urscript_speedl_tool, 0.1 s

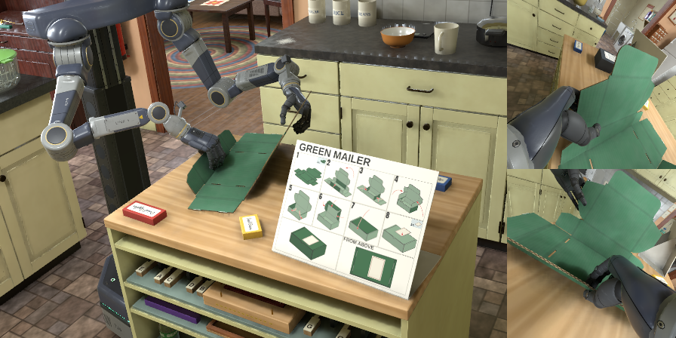R -205 862 1727, 17 98 10, 95 -14 -27, 8, tips 15 36 125, 21 56 125, 4 60 125, -13 52 123, -27 53 109. L 39 778 1789, -52 47 -72, -85 -23 47, 28, tips 16 -29 123, 21 -71 125, 4 -73 125, -13 -76 121, -27 -78 109. Base. Camera 885, -4 46 89, 100 9 0

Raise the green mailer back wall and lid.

speedl(in_tool([0.009, 0.006, 0.006, 0.62, 0.10, 0.02]), a=5) # right
rq_move(246) # right
set_thumb([0.000, 0.000, 0.000]) # right
set_index([0.000, 0.000, 0.000]) # right
set_middle([0.000, -0.012, 0.002]) # right
set_ring([0.000, 0.000, 0.000]) # right
set_little([0.000, 0.000, 0.000]) # right
speedl(in_tool([-0.065, 0.023, 0.013, 0.02, -0.94, 0.06]), a=5) # left
rq_move(129) # left
set_thumb([0.004, -0.050, 0.005]) # left
set_index([0.005, 0.029, 0.000]) # left
set_middle([0.000, 0.000, 0.000]) # left
set_ring([0.000, 0.000, 0.000]) # left
set_little([0.000, 0.000, 0.000]) # left
set_base([0.000, 0.000, 0.00])
